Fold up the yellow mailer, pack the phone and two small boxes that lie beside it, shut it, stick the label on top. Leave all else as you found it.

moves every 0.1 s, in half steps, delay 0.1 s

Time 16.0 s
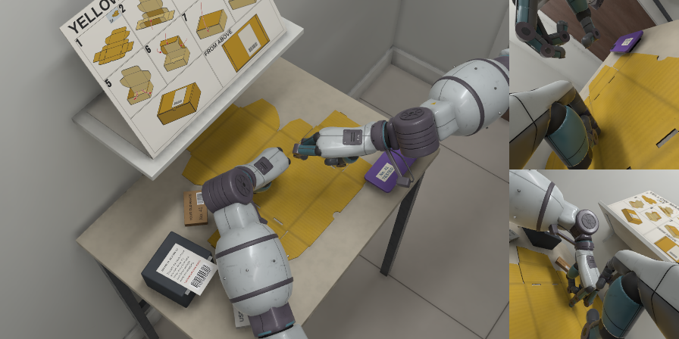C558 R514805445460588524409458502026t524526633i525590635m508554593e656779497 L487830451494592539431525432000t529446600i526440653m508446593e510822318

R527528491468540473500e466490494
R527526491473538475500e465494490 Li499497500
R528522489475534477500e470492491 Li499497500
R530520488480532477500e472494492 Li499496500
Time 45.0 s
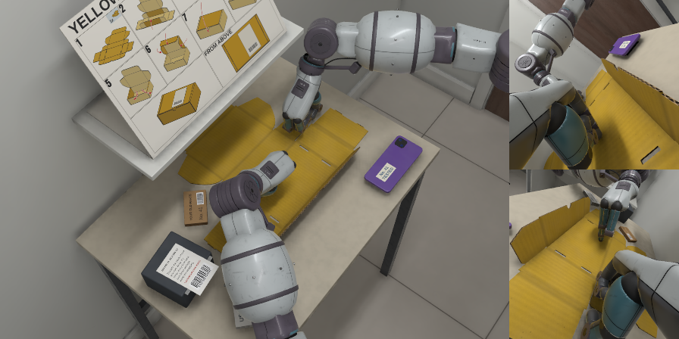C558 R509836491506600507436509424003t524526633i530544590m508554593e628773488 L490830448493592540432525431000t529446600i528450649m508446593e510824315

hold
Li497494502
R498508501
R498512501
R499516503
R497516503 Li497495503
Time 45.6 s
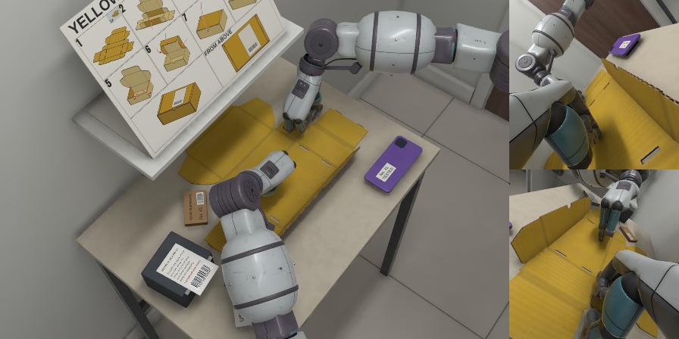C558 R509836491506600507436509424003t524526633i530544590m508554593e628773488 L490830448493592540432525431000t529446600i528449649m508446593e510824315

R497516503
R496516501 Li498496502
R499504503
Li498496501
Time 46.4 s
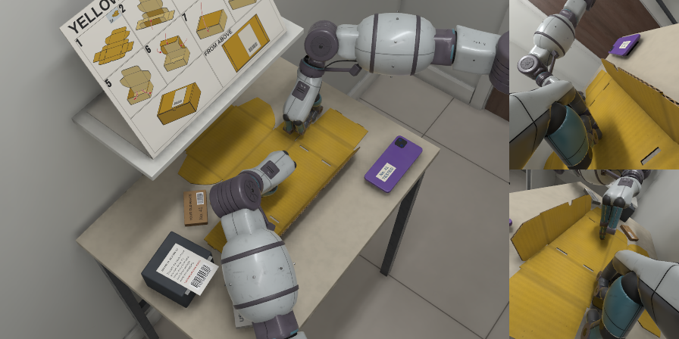C558 R509838491506600507436509424003t524526633i530544590m508554593e628774488 L490830448493592540432525431000t529446600i528450650m508446593e510824315

Li497494502
R496504501 Li497493502
R496504499
R492504496 Li497493503
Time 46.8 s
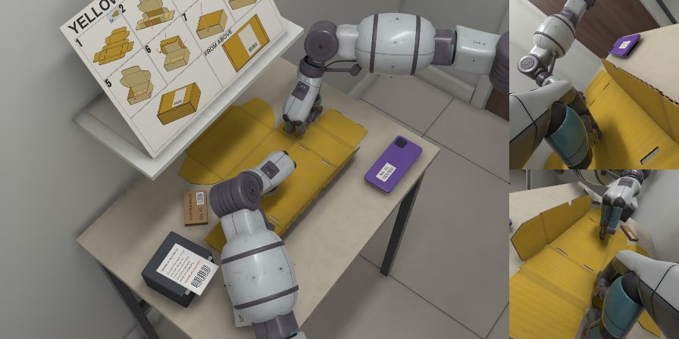C558 R509838491506600507436509424003t524526633i530544590m508554593e628774488 L490830448493592540432525431000t529446600i528449649m508446593e510824315

R492506496
R492506496 Li497494503
R493506498
R493506498 Li497494502
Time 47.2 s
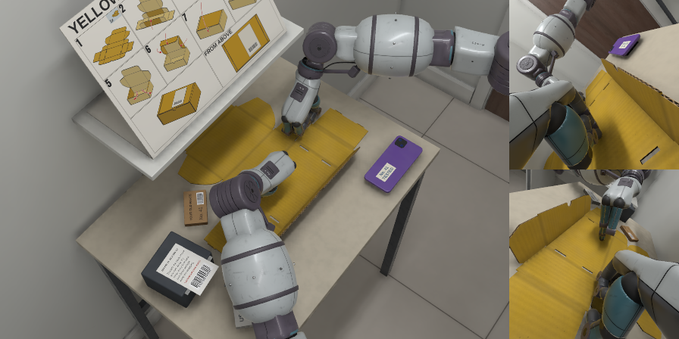C558 R508838490506600507436509424004t524525633i530544590m508554593e627775487 L490830448493592540432525431000t529446600i527449650m508446593e510824315

R492506496
R492506494
R492506494
R491508492 Li497494503
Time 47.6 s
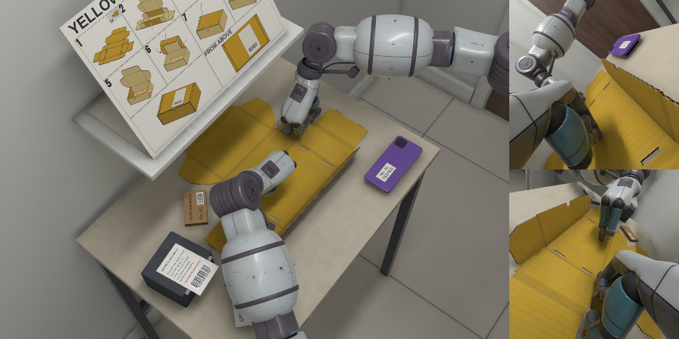C558 R508838489506600507436509424005t524524634i530544590m508554593e627774487 L490830448493592540432525431000t529446600i528450649m508446593e510824315

R489508491
R497506503 Li497495503
hold
hold
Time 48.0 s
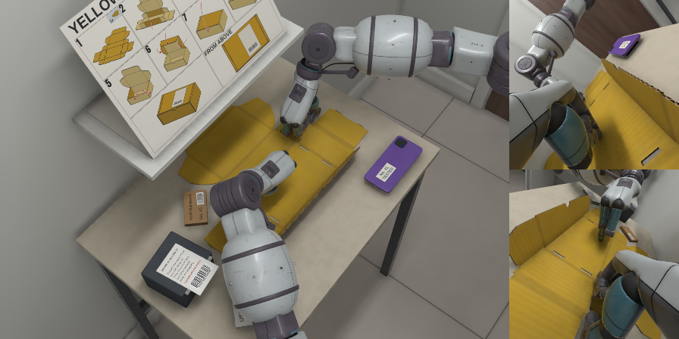C558 R508837489506600507436509424006t524523634i530544590m508554593e626775487 L490830448493592539432524431000t529446600i528450649m508446593e510824315

R496506499
Li497495501
Li497494502
R495506497 Li497493502
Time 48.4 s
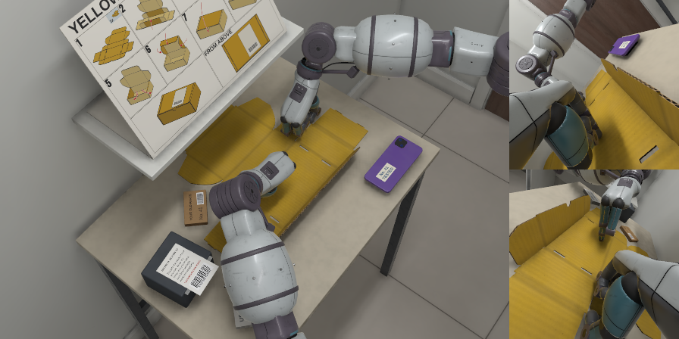C558 R508838489506600507436509424005t524524634i530544590m508554593e626775487 L490830448493592539432524431000t529447600i527449651m508446593e510824314

R492500496497500503500
R490492495493500504500 Li497495501
R487484494492500507500 Lt501498500i497494502
R487480494492500507500 Li497493502
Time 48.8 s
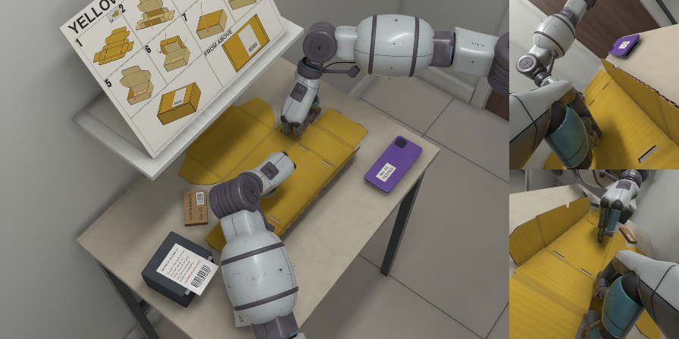C558 R508837489504600505436507423006t524523635i530544590m508554593e627775487 L490830447493592539432525431000t529448601i527447651m508446593e510825314

R492480496492500507500 Li497492502
R496482499491500505500 Li496491502
R493484498491500505500 Li496491502
R491484497491500505500
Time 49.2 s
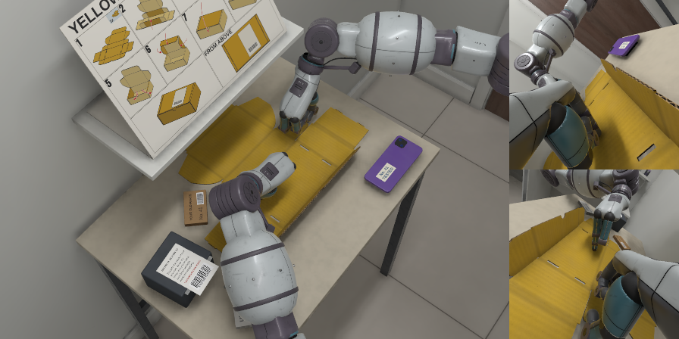C558 R506832487499600500436499423004t524525633i530544590m508554593e628776488 L490830447493592540432525431000t529448601i527445652m508446593e510825314

R490486495492500507500 Li496490503
R492488494494500506500
R493494498495500504500 Li496489503
Li495487503
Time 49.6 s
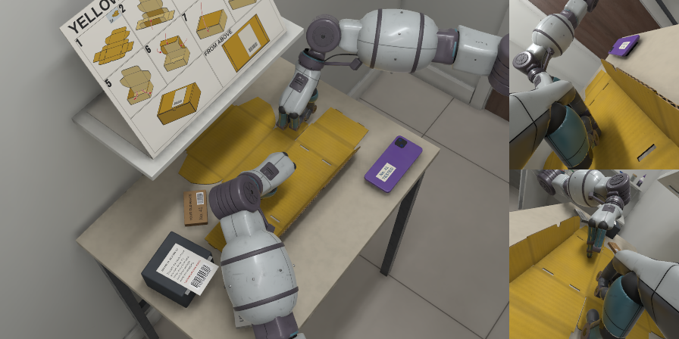C558 R504828485495600495436493423004t524525633i530544590m508554593e629776488 L490830447493592540432525431000t530447601i526444652m508446593e510825314

Lt500499499i495486503
Li495487503
Lt500498499i495487503
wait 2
R497506505 L505534509
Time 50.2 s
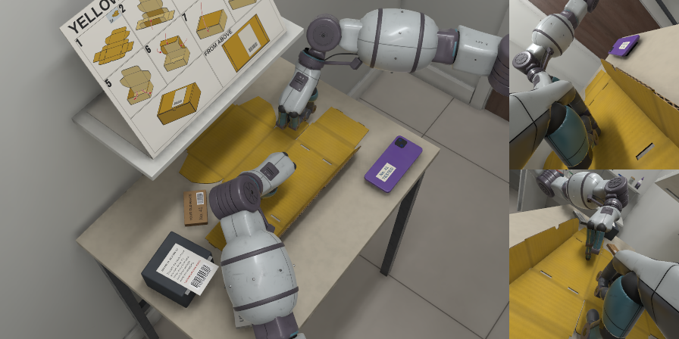C558 R504827485494600494436491423004t524525633i530544590m508554593e629777488 L490830447493592540432525431000t529447600i526441653m508446593e510825314

Li495487503
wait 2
R509514516501500497500e506494504
R518524528504500494500e510492505
R521534533506500494500 Li495487503
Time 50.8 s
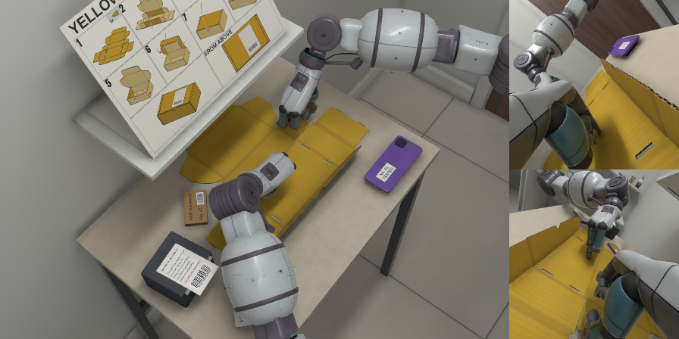C558 R505828487495600494436493423003t524525633i530544590m508554593e629776488 L490830447493591540432525431000t529446600i526441654m508446593e510825314

R515540527506500494500
R510544518506500494500
R504540511505500496500 Li495490502
R493528498503500497500
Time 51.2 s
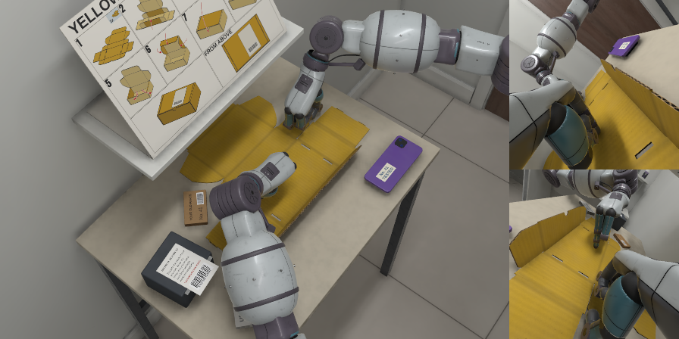C558 R509835491499600499436499423003t524525633i530544590m508554593e630777488 L490830447494591540432525431000t530445600i525439654m508446593e510825314

R486514490500500500500 L503534509
R485498486494500508500 Li496491502
R489490493487500519500 Li496491502
R492484496482498527500e538528513 Li496492502
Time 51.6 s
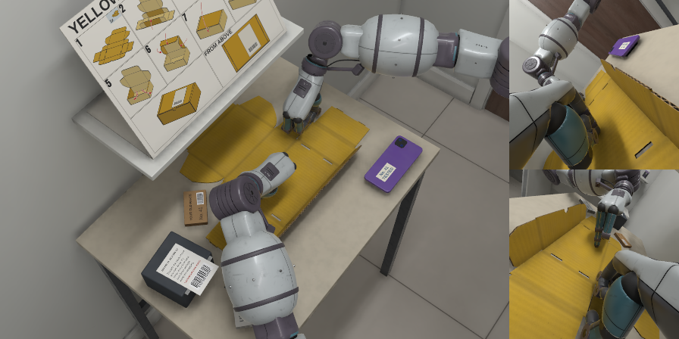C558 R507836489496600498436496423006t524523634i530544590m508554593e630779488 L490830447494591540432526431000t530445600i525439654m508446593e510825314

R492480494479498532500e540530514
R491476490479496532500 Li496491502
R490480489479496532500 Li496492502
R489482485479494532500 Li496493502
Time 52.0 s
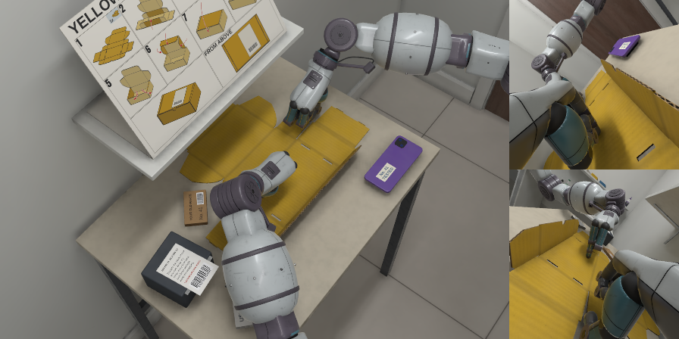C558 R507831489476596485440474424008t525521635i530544590m508554593e638784491 L491830448493591540432525431000t530445600i526441653m508446593e510825315

R486486484480494530500 Li496492502
R476488478481496525500 Li496493502
R463492472485496520500 Li496491502
R448498463
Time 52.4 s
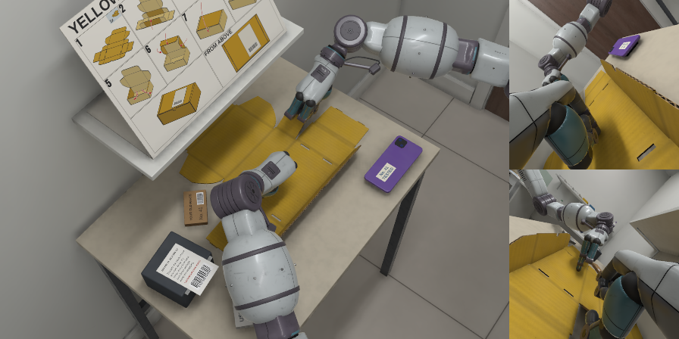C558 R505825486459588474449455427005t524524632i530544590m508554593e643792491 L491830448493591540432525431000t530445600i526441654m508446593e510825314

R443498462e458502482
R446494465499500503500e461490485 L500536506
R451502466500500500500 Li497495501
R451520466506502494500 L501534508i497496501
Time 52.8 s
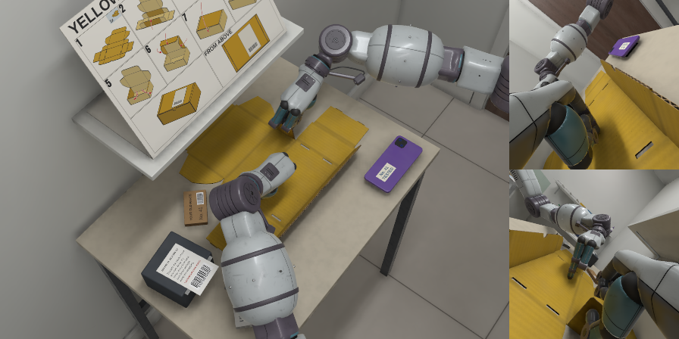C558 R494824478457586471451451427004t524525633i530544590m508554593e634794487 L490830447494591540432526431000t530445600i525437654m508446593e510825314

R451532468515504487500 Li497495501
R461540473518506486500 Li496490502
R478536484518506486500 Li497493501
R502502506513504489500e503468509 Li498499500
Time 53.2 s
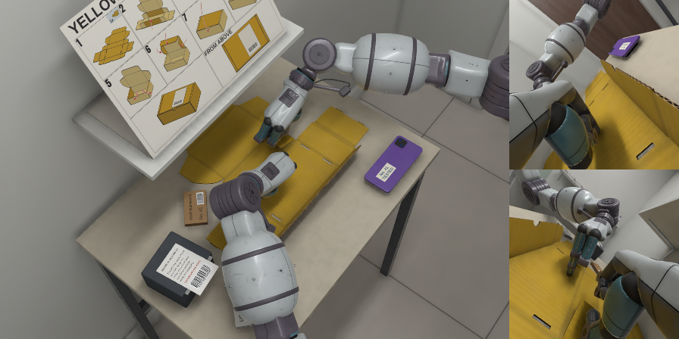C558 R486830472464591481446462425004t524525633i530544590m508554593e626791484 L491830448494591540432526431000t530445600i525437654m508446593e510825314

R523464526508502493500 Li498501500
R542448543508502493500 Li499503499
R551456546511502490500e543452528 Li499503499
R566464541513502487500e557448534 Li499503499
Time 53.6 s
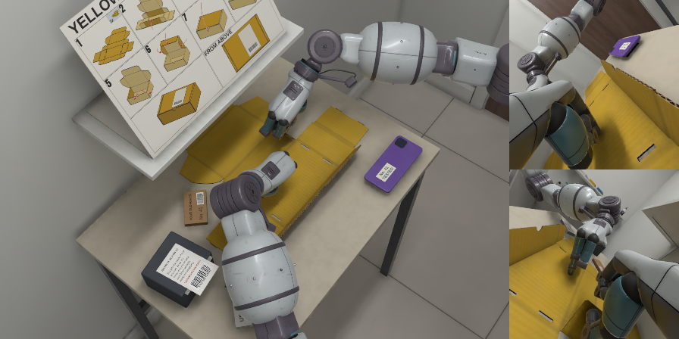C558 R493823477469594488443471423003t524526633i530544590m508554593e629784487 L491830448494591540432526431000t530445600i526440653m508446593e510825315

R583468534512502485500e575450536 Li498499500
R597470527512504485500 Li499501499
R602470523510504486500 Li499503499
R607482513510502486500 Li501508497
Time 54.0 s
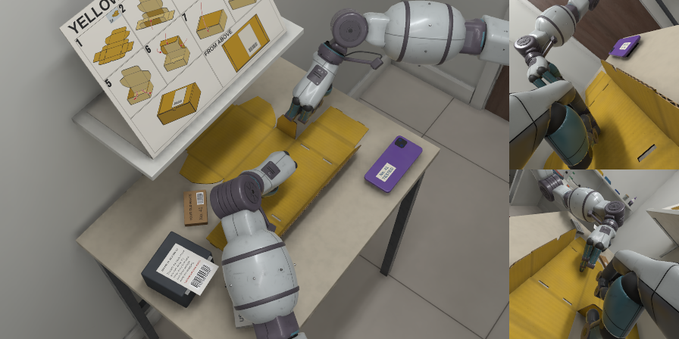C558 R510816483476597498439484423003t524526633i530544590m508554593e644774494 L491830448494591540432526431000t530445600i526440653m508446593e510825315

R611492503512502485500e597468525 Li501509497
R611500497512502485500e597464521 Li501507497
R613498497512502485500 Li501508497
R613500497511502484500 Li501509496
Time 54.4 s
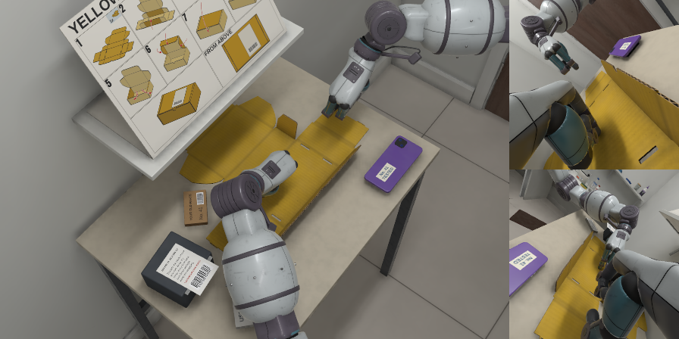C558 R534813484485599507436496423003t524526633i530544590m508554593e664768499 L491830449494591540432526431000t530445600i526442653m508446593e510825315

R610498495511502484500
R610500495511502484500e587478503 Li502511495
R604500497510502486500e586476499 Li502511495
R567500499507500489500 Li502512495
